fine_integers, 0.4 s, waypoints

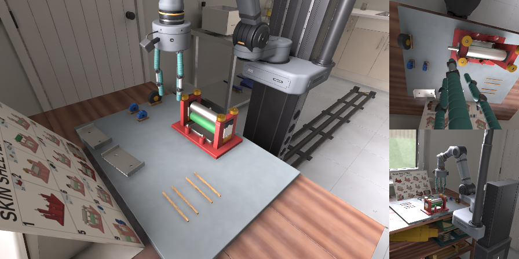R 561 -24 163, -1 -4 -100, -80 60 -1, 57. Base. Camera 914 474 467, -54 -60 -60, -76 65 3
56076,-2426,16270,13952,-27874,427,5675,0,0,0

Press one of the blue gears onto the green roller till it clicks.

61670,-12786,7968,15459,-26926,852,5675,4,-2,0
